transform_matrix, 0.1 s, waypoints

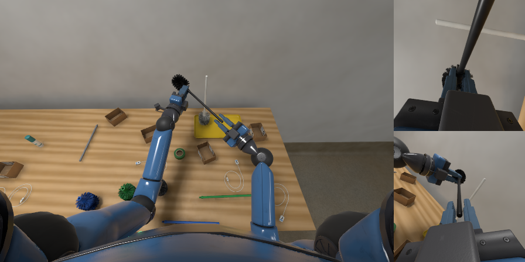R 525 -97 1123, 79 62 3, 46 -61 65, 20. L 703 55 1129, 94 -33 1, 2 2 -100, 15. Base. Head 0 55. Camera 102 0 1641, 57 0 -82, 0 -100 0
right matrix: -0.419 0.455 0.786 0.525 0.498 -0.608 0.618 -0.097 0.759 0.650 0.028 1.123; gripper: 0.020
left matrix: -0.326 0.022 0.945 0.703 -0.945 0.020 -0.327 0.055 -0.026 -1.000 0.015 1.129; gripper: 0.015
base: 0.000 0.000 0.000
head: -0.002 0.960

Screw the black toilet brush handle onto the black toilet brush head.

right matrix: -0.611 -0.081 0.787 0.525 0.787 0.045 0.616 -0.098 -0.085 0.996 0.036 1.122
left matrix: -0.326 0.023 0.945 0.702 -0.945 0.019 -0.327 0.054 -0.026 -1.000 0.015 1.129; gripper: 0.000
base: 0.000 0.000 -0.001
head: -0.003 0.960
